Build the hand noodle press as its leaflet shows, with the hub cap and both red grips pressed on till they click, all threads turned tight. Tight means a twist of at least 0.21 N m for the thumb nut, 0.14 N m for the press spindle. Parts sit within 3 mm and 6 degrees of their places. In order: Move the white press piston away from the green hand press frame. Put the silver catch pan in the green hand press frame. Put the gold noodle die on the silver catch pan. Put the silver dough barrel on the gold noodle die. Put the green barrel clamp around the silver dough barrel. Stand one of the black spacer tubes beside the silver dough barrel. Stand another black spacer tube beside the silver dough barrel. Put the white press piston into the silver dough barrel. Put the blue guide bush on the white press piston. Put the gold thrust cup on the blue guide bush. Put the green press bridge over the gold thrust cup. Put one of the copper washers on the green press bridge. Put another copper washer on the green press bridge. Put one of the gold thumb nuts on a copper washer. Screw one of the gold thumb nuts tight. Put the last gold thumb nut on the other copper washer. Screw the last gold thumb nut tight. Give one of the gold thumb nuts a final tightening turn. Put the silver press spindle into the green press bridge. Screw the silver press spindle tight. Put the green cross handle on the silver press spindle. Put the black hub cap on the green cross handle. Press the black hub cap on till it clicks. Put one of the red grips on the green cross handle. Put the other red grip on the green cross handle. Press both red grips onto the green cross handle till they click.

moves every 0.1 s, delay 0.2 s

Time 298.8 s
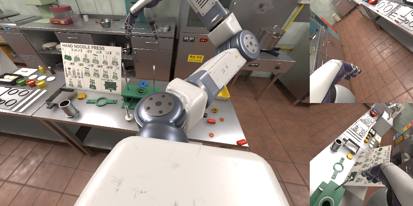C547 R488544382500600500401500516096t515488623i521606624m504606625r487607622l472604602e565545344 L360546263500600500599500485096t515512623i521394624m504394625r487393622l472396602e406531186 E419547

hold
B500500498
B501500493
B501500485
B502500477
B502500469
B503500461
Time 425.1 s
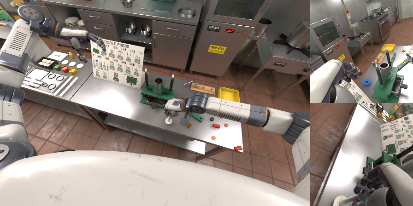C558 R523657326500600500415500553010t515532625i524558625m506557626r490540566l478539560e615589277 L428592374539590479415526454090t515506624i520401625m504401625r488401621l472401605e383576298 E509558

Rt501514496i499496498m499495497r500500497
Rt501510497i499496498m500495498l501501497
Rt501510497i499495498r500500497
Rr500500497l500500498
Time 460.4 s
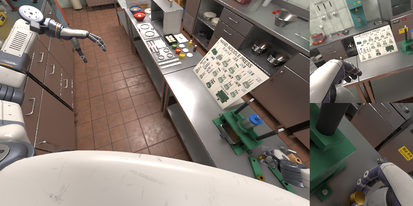C558 R650679270500600500581500559019t515528624i523562625m506562625r490540561l479539555e641557217 L428592374539590479415526454090t515506624i520401625m504401625r488401621l472401605e383576298 E509558

R496441506500496500500t501511497r500501498l500501498e491470459 Le499497499
R496438507500496500500t501512497i499494498r500501498
R496438507500496500500t502513497
R496437507500496500500t502514496i499493497m499494498r500501499l500501499
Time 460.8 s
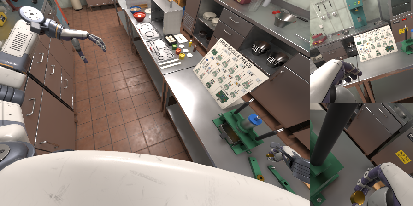C558 R649661272500600500579500561019t515528624i523562626m506562625r490540558l479540553e638548202 L428593374539590479415526454090t515506624i520401625m504401625r488401621l472401605e382577298 E509558

R496437507500496501500
R496437507500496501500t501514496r500501499l500501499
R495438508500495500500r499501499
R494439511500494500500i499492498e485477482
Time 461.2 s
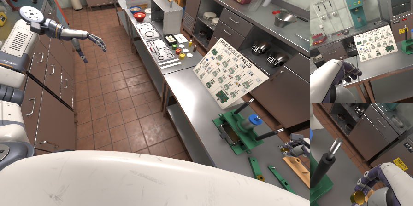C558 R647637274500600500576500565018t516529624i523562625m506561625r490541557l478541551e632537191 L428593374539590479415526454090t515506624i520401625m504401625r488401621l472401605e382576298 E509558

R491440515500491500500e487481488
R486448522500488501500
R482459528500483501500
R480473531500482501500
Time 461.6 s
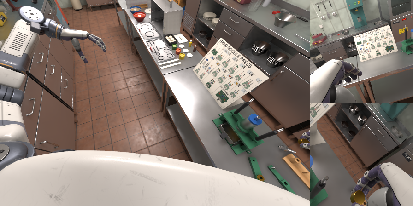C558 R645614279500600500570500572018t515529624i523562625m506561625r490542556l478542551e627529186 L428593374539590479415526454090t515506624i520401625m504401625r488401621l472401605e382576298 E509558

R482486529500484500500
R483497527500485500500
R482503529500483500500
R479510532500481500500
